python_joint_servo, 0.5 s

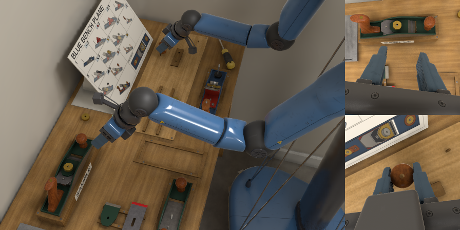R joints 20 8 82 -6 -56 10, 566 -412 67, 49 -26 -83, -48 -88 0, 35. L joints -5 25 90 0 -80 159, 696 161 253, 57 -5 -82, -38 -90 -21, 50. Torso joints 845. Base. Camera 456 839 1269, 4 -60 -80, -100 -6 0
right.servo_j([0.349, 0.131, 1.430, -0.098, -0.982, 0.178])
right.gripper.move(0.035)
left.servo_j([-0.087, 0.434, 1.575, 0.001, -1.400, 2.768])
left.gripper.move(0.050)
torso.move(0.845)
base.move(0.000, 0.000, 0.000)

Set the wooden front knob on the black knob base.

right.servo_j([0.223, -0.234, 1.843, -0.254, -1.017, 0.470])
right.gripper.move(0.031)
left.servo_j([-0.088, 0.436, 1.572, 0.000, -1.399, 2.768])
